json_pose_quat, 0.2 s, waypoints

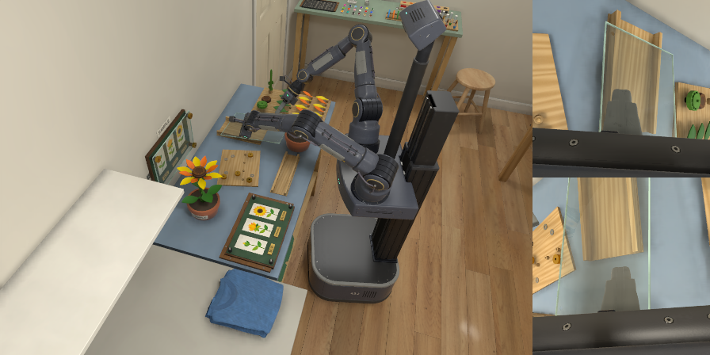R 468 -362 111, 56 30 -77, -23 -84 -49, 0. L 633 -208 111, 31 -61 -73, -21 -79 57, 0. Base. Camera 469 1286 1335, 2 -69 -72, -100 -5 2
{"right": {"position": [0.468, -0.362, 0.111], "rotation": [0.216, -0.923, 0.184, -0.260], "gripper": 0.000}, "left": {"position": [0.633, -0.208, 0.111], "rotation": [0.316, 0.929, -0.051, 0.184], "gripper": 0.000}, "base": [0.000, 0.000, 0.000]}

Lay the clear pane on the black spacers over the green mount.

{"right": {"position": [0.454, -0.368, 0.110], "rotation": [0.232, -0.923, 0.199, -0.236], "gripper": 0.034}, "left": {"position": [0.633, -0.206, 0.102], "rotation": [0.317, 0.935, -0.054, 0.150], "gripper": 0.034}}
